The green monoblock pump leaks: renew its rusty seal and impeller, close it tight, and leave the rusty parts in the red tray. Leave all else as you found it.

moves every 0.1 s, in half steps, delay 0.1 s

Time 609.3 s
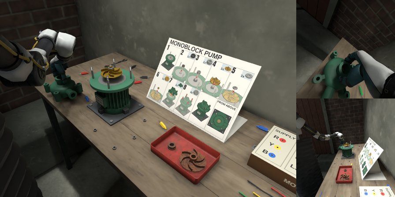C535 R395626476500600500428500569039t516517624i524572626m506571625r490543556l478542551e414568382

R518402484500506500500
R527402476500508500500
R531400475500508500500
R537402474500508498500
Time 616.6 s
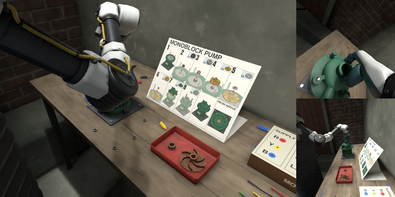C535 R461596452499600504429497570039t515517624i524572626m506571626r490543556l478542551e477566357

Rt501510499i499494499m500495499
Rt500499500i501501500m500501500
Rt500497500i501503500m500503500
Rt500496500i500505500m500505500
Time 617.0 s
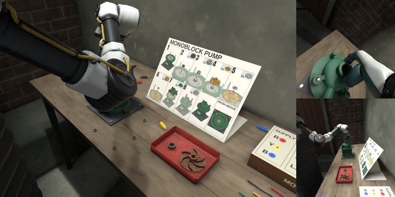C535 R460596452500600504429497570042t515515624i524573626m507572626r490543556l478542551e477566357

R499496496t500488499i500516499m500518499r500499502l500500502
Rt500487500i499513500m500514500r500498506l501498505
Rt500494500r500498504l500499503
Rt500501500m500501500r500497504l501498505
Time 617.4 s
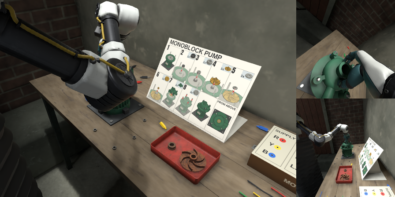C535 R460596452499600504429497570069t515503624i524587625m507587626r490541560l479541554e477565357

R498486500499500498500r500498504
R498474500i500499500
R498462500t500501500l500500502
R499460498r500501502
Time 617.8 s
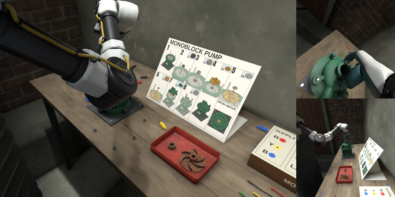C535 R461593452501600503429498570067t515505624i524588626m507587626r490539564l479539558e477565358

R499472498
hold
hold
hold
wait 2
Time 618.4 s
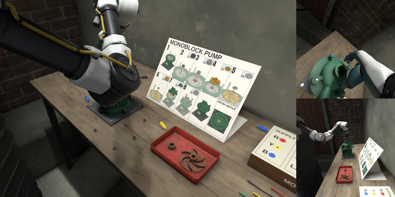C535 R461589452500600503429498570067t515506624i524587626m507587626r490540566l479539559e478563359

R496496501
hold
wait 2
Ri500501500
Rt500497501i498505501m499491498
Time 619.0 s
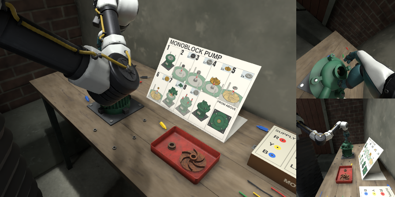C535 R460589452500600503429498570067t515506624i524587626m507587626r490540566l479539559e478563359

Rt500490500i495512500m498469483
Rt500485500i494514499m499461464
Rt500486498i494512497m501470454
Ri496506498
